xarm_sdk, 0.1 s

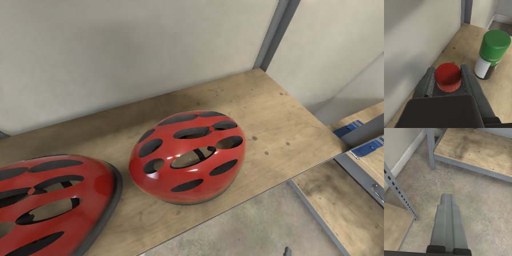R 174 -418 105, 48 -60 -64, -78 -62 0, 0. L 506 40 224, 69 -45 -57, -55 -84 0, 39. Base. Camera 271 2 913, 55 1 -83, 2 -100 0
right.set_servo_cartesian([174.2, -418.2, 104.8, 179.9, -50.3, -51.3])
right.set_gripper_position(0)
left.set_servo_cartesian([506.1, 40.1, 223.6, 179.8, -55.0, -32.9])
left.set_gripper_position(409)
base.move(0.0, 0.0, 0.0)

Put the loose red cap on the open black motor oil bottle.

right.set_servo_cartesian([173.7, -418.3, 104.9, 179.8, -50.3, -51.3])
left.set_servo_cartesian([505.7, 39.8, 221.6, 179.8, -55.0, -46.9])
left.set_gripper_position(0)
base.move(0.0, 0.1, 0.0)
